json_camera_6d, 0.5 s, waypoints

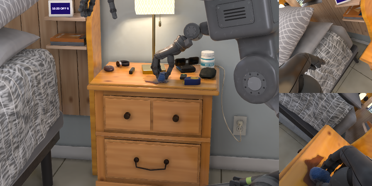R 90 -73 1928, -12 94 32, -99 -14 3, 18, tips 15 26 125, 22 60 126, 4 59 126, -13 53 122, -27 54 109. L -136 -277 1637, 1 95 31, 84 16 -51, 96, tips 15 12 123, 21 -106 124, 4 -106 125, -13 -107 122, -28 -104 102. Camera 549, 0 -95 -31
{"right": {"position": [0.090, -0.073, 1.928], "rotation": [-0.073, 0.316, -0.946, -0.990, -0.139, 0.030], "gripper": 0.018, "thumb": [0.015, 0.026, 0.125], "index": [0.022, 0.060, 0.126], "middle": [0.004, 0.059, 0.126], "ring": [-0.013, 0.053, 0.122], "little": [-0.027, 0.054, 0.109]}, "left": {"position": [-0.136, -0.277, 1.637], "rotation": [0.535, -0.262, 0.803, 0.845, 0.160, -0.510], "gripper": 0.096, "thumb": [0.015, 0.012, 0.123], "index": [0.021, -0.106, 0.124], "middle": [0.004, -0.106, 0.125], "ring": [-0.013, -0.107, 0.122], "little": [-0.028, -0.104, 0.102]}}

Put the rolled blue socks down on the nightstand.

{"right": {"position": [0.082, -0.068, 1.922], "rotation": [-0.072, 0.308, -0.949, -0.991, -0.132, 0.033], "gripper": 0.003, "thumb": [0.015, 0.031, 0.124], "index": [0.021, 0.057, 0.125], "middle": [0.004, 0.057, 0.125], "ring": [-0.013, 0.053, 0.122], "little": [-0.027, 0.054, 0.109]}, "left": {"position": [-0.137, -0.277, 1.637], "rotation": [0.535, -0.263, 0.803, 0.845, 0.160, -0.510], "gripper": 0.096, "thumb": [0.015, 0.012, 0.123], "index": [0.021, -0.106, 0.124], "middle": [0.004, -0.106, 0.125], "ring": [-0.013, -0.107, 0.122], "little": [-0.028, -0.104, 0.102]}}
